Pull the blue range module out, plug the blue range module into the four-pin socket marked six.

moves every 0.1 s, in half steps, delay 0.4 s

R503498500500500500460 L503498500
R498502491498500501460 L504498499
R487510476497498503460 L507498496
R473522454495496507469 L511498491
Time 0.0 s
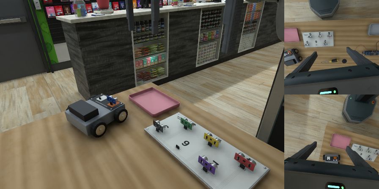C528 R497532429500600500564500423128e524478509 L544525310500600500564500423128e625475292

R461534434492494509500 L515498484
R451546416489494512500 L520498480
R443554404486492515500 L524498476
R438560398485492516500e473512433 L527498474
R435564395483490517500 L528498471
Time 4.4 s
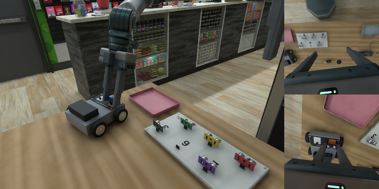C528 R467581382477594475574500433044e512496477 L554524299500600500564500423128e636476284

R504492499
R504488499
R504482499
R504476499
R504468499
R506464498
R515466490500502500500
R528464478500504500500
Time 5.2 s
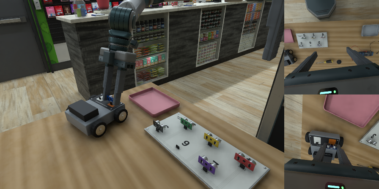C528 R467581382477594475574500433044e512496477 L553525299500600500564500423128e636476284

R553464457500508500500
R572468440500510500500e496478450
R592476423500512500500e496476432
R605482411500514500500
R611490406500514500500
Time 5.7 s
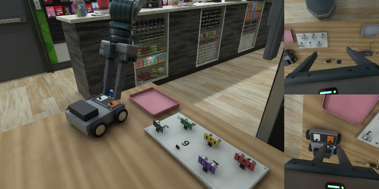C528 R469574380477594475574500432044e512494477 L554524299500600500564500423128e636476284

R616496404500514500500
R616500404500514500500
R616506404500514500500
R613516404500514500500
R611526408499514498500
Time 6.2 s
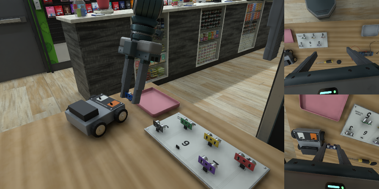C528 R487571365475594477567500426044e511489465 L554525299500600500564500423128e636476284

R598538417499512498500e522520388
R583548433499512498500
R554550456
R534548475
R515534490
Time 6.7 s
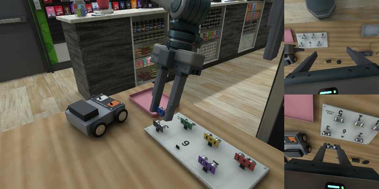C528 R508574346473594480560500420044e513490444 L554524299500600500564500423128e635476284

R507522496
hold
hold
R501500502
hold
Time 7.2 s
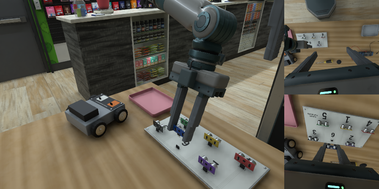C528 R517583338472594481556500417044e516494431 L554525298500600500564500423128e636476284

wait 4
R500498503501502502500
hold
hold
hold
R500510503
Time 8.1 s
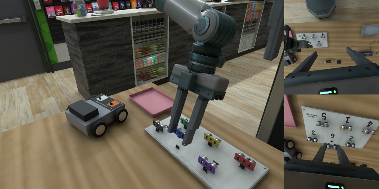C528 R517584338472594481556499417044e516496431 L554524298500600500564500423128e636476284

R498522501
R498528501
R498526501
R501518502
hold
R501504502
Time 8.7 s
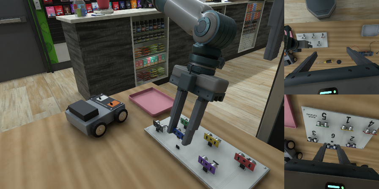C528 R517585339472594481556500417044e516496430 L554524298500600500564500423128e636476284

R501500502
hold
hold
hold
hold
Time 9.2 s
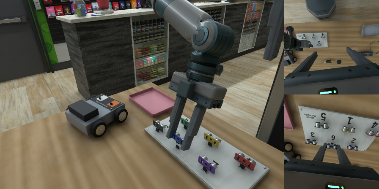C528 R516589339472594481556500417044e516499430 L554524298500600500564500423128e636476284

hold
R503498500
R504500499
R504502499
R503504500
R501504502
R501506502
R501510502
R501514502
R500518500
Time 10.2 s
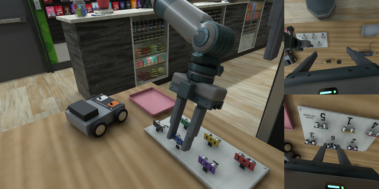C528 R517590338472594481556500417044e516499429 L554524298500600500564500423128e636476284

R500520500
hold
hold
R501506502 L500500500
R501502502
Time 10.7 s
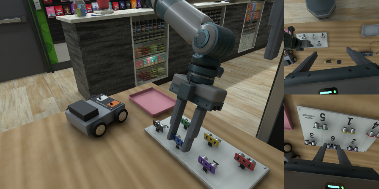C528 R517590338471594481556500417044e516500429 L554524299500600500564500423128e636476284

R501498502
R501496502500500500500
hold
hold
R501498502
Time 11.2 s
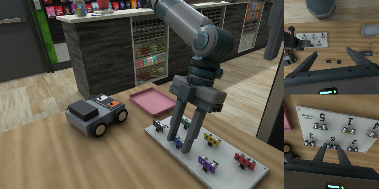C528 R517591338472594481556500417044e516500429 L554525298500600500564500423128e635476284

R501500502498500501520
hold
R501500502500500500500
hold
R503496500
R504482502
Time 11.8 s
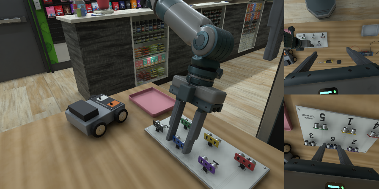C528 R517591338472594481556500417063e516500429 L554525298500600500564500423128e636476284

R504464502
R505438503
R508416506
R512400508
R515396511
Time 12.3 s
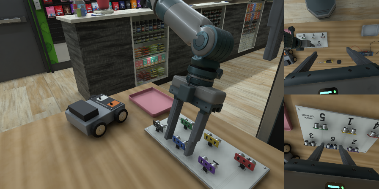C528 R517591338472594481556500417064e516500429 L554525298500600500564500423128e635476284

R516408510
R514426509
R512450508
R508468506e503476500
Re502490499
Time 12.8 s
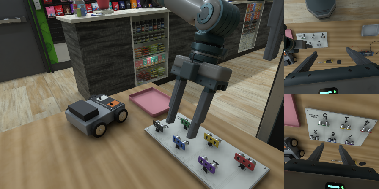C528 R518576339472594481556500417064e516491432 L554525299500600500564500423128e636476284

hold
hold
hold
hold
hold
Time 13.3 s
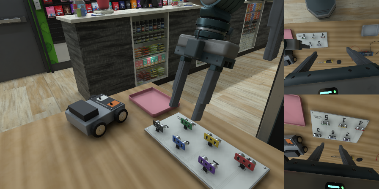C528 R520566341472594481556500417064e516485433 L554525298500600500564500423128e635476284

hold
hold
hold
hold
hold
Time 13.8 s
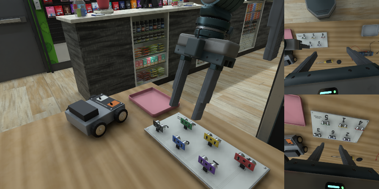C528 R520566341472594481556500417064e516485433 L554525298500600500564500423128e635476284

hold
hold
hold
hold
hold
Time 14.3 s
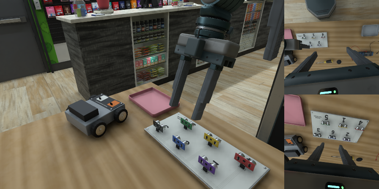C528 R520566341472594481556500417064e516485433 L554525298500600500564500423128e635476284

done
